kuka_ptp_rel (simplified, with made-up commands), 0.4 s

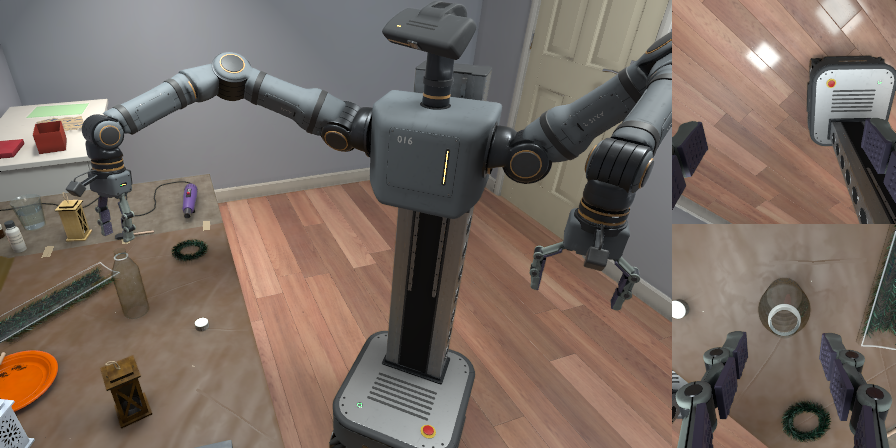R joints -24 117 70 126 -68 -19, 481 -604 238, 14 1 -99, 0 -100 -1, 55. L joints 0 137 117 134 -71 19, 402 336 319, 0 0 -100, 0 -100 0, 106. Torso joints 643. Camera 1093 231 807, -78 -36 -52, -42 91 0

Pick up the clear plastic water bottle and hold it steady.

R: PTP_REL {A1 -4.53, A2 0.67, A3 -0.53, A4 2.40, A5 3.75, A6 -0.98}
L: PTP_REL {A1 -0.10, A2 0.13, A3 -0.06, A4 0.11, A5 0.08, A6 -0.08}
